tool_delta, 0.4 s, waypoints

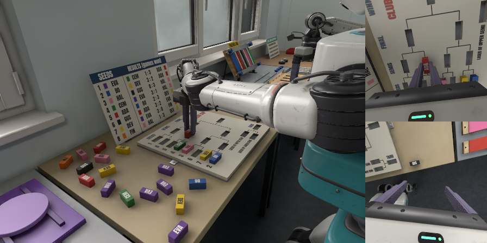R 504 313 966, 0 100 0, 84 0 54, 128. L 14 447 852, -1 100 -1, 81 0 -59, 20. Base. Camera 488, -2 43 90, 100 4 0

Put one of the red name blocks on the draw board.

R500500500 L500500512500500500480
